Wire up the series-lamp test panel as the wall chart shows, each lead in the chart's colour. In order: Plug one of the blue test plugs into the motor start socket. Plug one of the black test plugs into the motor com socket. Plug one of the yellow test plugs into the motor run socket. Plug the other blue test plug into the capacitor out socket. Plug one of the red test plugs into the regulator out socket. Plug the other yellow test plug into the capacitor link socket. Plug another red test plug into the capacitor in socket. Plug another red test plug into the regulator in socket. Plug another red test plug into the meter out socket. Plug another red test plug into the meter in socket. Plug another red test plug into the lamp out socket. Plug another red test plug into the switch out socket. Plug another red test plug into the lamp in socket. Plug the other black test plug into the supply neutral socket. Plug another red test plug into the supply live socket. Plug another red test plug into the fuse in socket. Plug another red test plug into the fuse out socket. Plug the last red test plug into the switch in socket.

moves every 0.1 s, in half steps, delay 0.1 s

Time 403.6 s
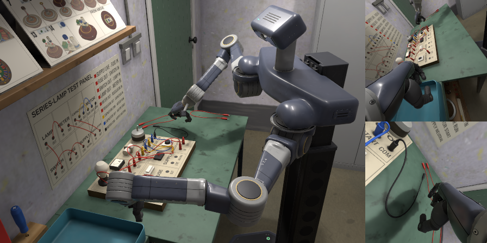C530 R488707609515594531410500544031t516515609i516579609m506543574r490540567l478539560e554617627 L460682424500600500504500400010t518470606i518435608m506456575r490460566l479461559e533639389

R498498499499506502500t501508498i501492499
R496498500497516503500t501511498i501488499
R486500503494528504500t501510498i501490499
R477500508491538505500t501508499i501494499e461520495
R473502509491546505500t500500499
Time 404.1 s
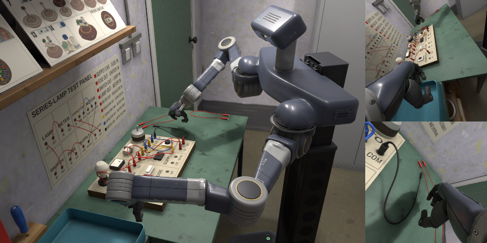C530 R485707609517596523420500560014t517526606i517568608m506543574r490540567l478539560e550621627 L460682424500600500504500400010t518470606i518435608m506456575r490460566l479461559e533639389

R470500510493548508500t500502498i502492496m500500498r500500498l501500498
R468500511492548510500t500499500i500498500m500500501r500500499l501500500
R465502512494548510500t501502501m500500501e454528491
R464504510494548510500t500504500i500497500m500500501e451526487
R461502511496548511500t501511496i502489495m500500497r500500497l500500498e452526485
